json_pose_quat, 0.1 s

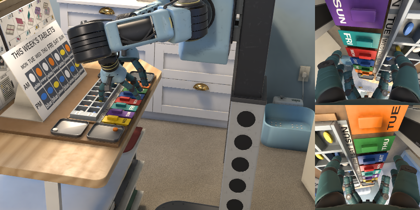R 322 -66 838, -13 44 -89, -99 -1 14, 112, tips 19 -66 131, 19 66 131, -19 66 131, -19 -66 131. L 322 23 836, -11 -44 -89, 99 2 -14, 112, tips 18 67 130, 19 -65 131, -19 -66 131, -19 66 131. Base. Camera -84 1421 1492, 17 -88 -43, -98 -21 3
{"right": {"position": [0.322, -0.066, 0.838], "rotation": [0.111, -0.680, 0.694, 0.208], "gripper": 0.112, "thumb": [0.019, -0.066, 0.131], "index": [0.019, 0.066, 0.131], "middle": [-0.019, 0.066, 0.131], "ring": [-0.019, -0.066, 0.131]}, "left": {"position": [0.322, 0.023, 0.836], "rotation": [0.113, 0.669, 0.705, -0.205], "gripper": 0.112, "thumb": [0.018, 0.067, 0.130], "index": [0.019, -0.065, 0.131], "middle": [-0.019, -0.066, 0.131], "ring": [-0.019, 0.066, 0.131]}, "base": [0.000, 0.000, 0.000]}

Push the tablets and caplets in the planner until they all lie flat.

{"right": {"position": [0.318, -0.066, 0.836], "rotation": [0.111, -0.681, 0.694, 0.208]}, "left": {"position": [0.321, 0.022, 0.842], "rotation": [0.113, 0.669, 0.705, -0.206], "thumb": [0.018, 0.066, 0.131], "index": [0.019, -0.066, 0.131]}}
